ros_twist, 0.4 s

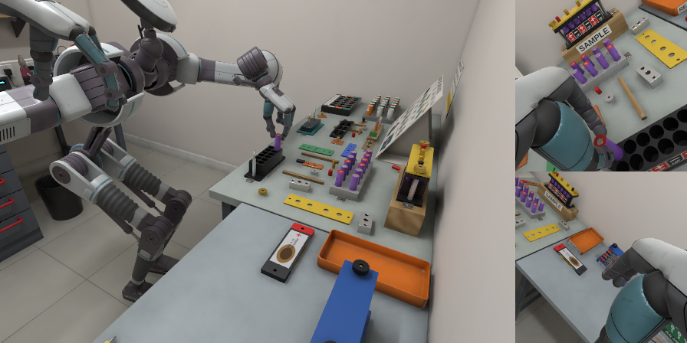R 341 -542 1161, 1 0 -100, 100 1 1, 119, tips 21 -14 152, 30 130 154, 6 130 155. L 621 -9 908, 1 1 -100, -95 30 -1, 5, tips 22 -40 153, 24 -76 155, 9 -56 78. Base. Camera 733 -971 1296, -16 86 -49, 98 20 2

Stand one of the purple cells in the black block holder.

right_twist: {linear: {x: 0.000, y: 0.000, z: 0.000}, angular: {x: 0.00, y: 0.00, z: 0.00}}
right_gripper: {position: 0.119}
right_thumb: {thumb_x: 0.000, thumb_y: 0.000, thumb_z: 0.000}
right_index: {index_x: 0.000, index_y: 0.000, index_z: 0.000}
right_middle: {middle_x: 0.000, middle_y: 0.000, middle_z: 0.000}
left_twist: {linear: {x: 0.000, y: -0.001, z: -0.025}, angular: {x: 0.00, y: 0.00, z: 0.00}}
left_gripper: {position: 0.000}
left_thumb: {thumb_x: 0.000, thumb_y: 0.000, thumb_z: 0.000}
left_index: {index_x: 0.000, index_y: 0.000, index_z: 0.000}
left_middle: {middle_x: 0.000, middle_y: 0.000, middle_z: 0.000}
cmd_vel: {linear: {x: 0.000, y: 0.000}, angular: {z: 0.000}}
